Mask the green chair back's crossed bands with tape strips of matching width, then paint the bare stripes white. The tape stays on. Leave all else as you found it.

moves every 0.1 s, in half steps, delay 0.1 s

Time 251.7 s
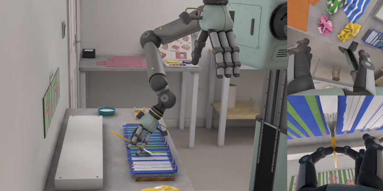C516 R490659636440579486515495401002t500487629i523578645m500507630r477577645e510561715 L542545492501600500460500592126t500576645i523426647m500426647r477426647e612468522

R436498495
R437498494t500509494m500486489
R440498495e491488485
R453498496e491488485
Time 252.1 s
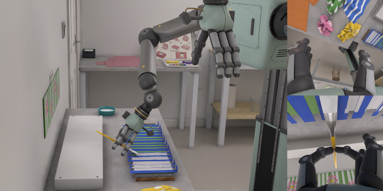C516 R475658635440579486515495401002t500487629i523578645m500507630r477577645e508559713 L542545492501600500461500592126t500576645i523426647m500426647r477426647e612467522

R468494498
R493478500
R515464505
R553470517
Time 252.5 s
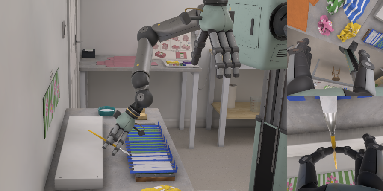C516 R468657634440579486515494401002t500487629i523578645m500507630r477577645e507556712 L542545492501600500461500592126t500576645i523426647m500426647r477426647e613467522

R587484526
R602496531e511510526
R603502530e509510518
R601502530
